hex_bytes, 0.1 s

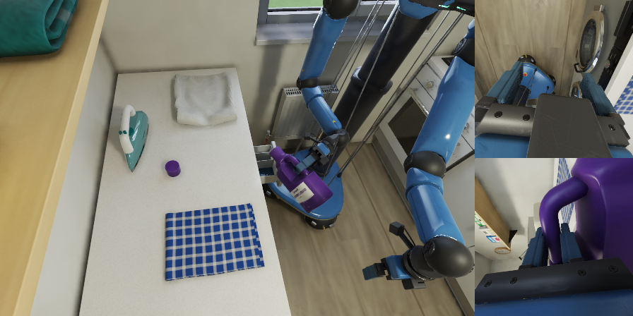R 275 808 478, -79 12 -60, -1 98 21, 24. L 441 722 100, 0 100 0, -100 0 -2, 94. Camera 907, 4 84 54, 100 -5 0

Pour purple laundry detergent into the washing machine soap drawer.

7D77FB7FE81181874BFC0800800800800800800000
